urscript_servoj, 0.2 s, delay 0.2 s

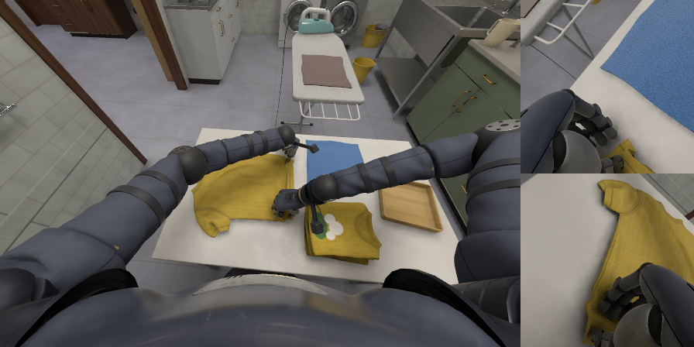R joints 85 42 -129 123 47 -29 22, 337 -92 19, -1 -12 -99, 18 98 -12, 18, tips 14 30 124, 21 62 125, 4 63 125, -13 63 121, -27 65 110. L joints 63 -5 -87 54 42 -52 46, 602 -136 19, -6 0 -100, -90 43 5, 19, tips 15 -29 125, 21 -62 125, 4 -62 125, -13 -62 122, -28 -64 109. Torso joints 733. Base. Head 0 57. Camera 120 0 631, 54 0 -84, 0 -100 0
servoj([1.4785, 0.7244, -2.2518, 2.1452, 0.8143, -0.5082, 0.3753]) # right
rq_move(208) # right
set_thumb([0.014, 0.030, 0.124]) # right
set_index([0.021, 0.062, 0.125]) # right
set_middle([0.004, 0.063, 0.125]) # right
set_ring([-0.013, 0.063, 0.121]) # right
set_little([-0.027, 0.065, 0.110]) # right
servoj([1.1074, -0.0828, -1.5243, 0.9502, 0.7345, -0.9069, 0.8079]) # left
rq_move(205) # left
set_thumb([0.015, -0.029, 0.125]) # left
set_index([0.021, -0.062, 0.125]) # left
set_middle([0.004, -0.062, 0.125]) # left
set_ring([-0.013, -0.062, 0.122]) # left
set_little([-0.028, -0.064, 0.109]) # left
set_torso([0.733])
set_base([0.000, 0.000, 0.0000])
set_head([0.0006, 0.9988])

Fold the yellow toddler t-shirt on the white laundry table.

servoj([1.4833, 0.7307, -2.2559, 2.1480, 0.8172, -0.5052, 0.3700]) # right
rq_move(182) # right
set_thumb([0.015, 0.025, 0.124]) # right
set_index([0.021, 0.069, 0.125]) # right
set_middle([0.004, 0.068, 0.125]) # right
set_ring([-0.013, 0.069, 0.121]) # right
set_little([-0.027, 0.071, 0.110]) # right
servoj([1.1088, -0.1009, -1.5201, 0.9138, 0.7441, -0.8953, 0.7890]) # left
rq_move(172) # left
set_thumb([0.015, -0.023, 0.124]) # left
set_index([0.021, -0.070, 0.125]) # left
set_middle([0.004, -0.069, 0.125]) # left
set_ring([-0.013, -0.070, 0.122]) # left
set_little([-0.028, -0.072, 0.109]) # left
set_base([0.000, 0.000, 0.0005])
set_head([-0.0017, 0.9988])
